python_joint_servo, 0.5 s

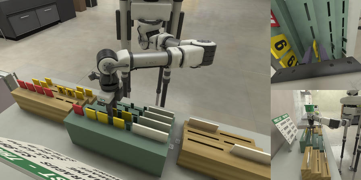R joints -38 100 83 112 78 92 34, 671 -147 146, 0 -1 -100, -95 31 0, 25. Torso joints 648. Base. Camera 1110 -39 623, -77 -3 -64, -5 100 1
arm.servo_j([-0.667, 1.748, 1.452, 1.947, 1.361, 1.606, 0.590])
arm.gripper.move(0.025)
torso.move(0.648)
base.move(0.000, 0.000, 0.000)

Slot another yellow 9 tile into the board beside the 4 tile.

arm.servo_j([-0.645, 1.796, 1.392, 1.922, 1.297, 1.648, 0.576])
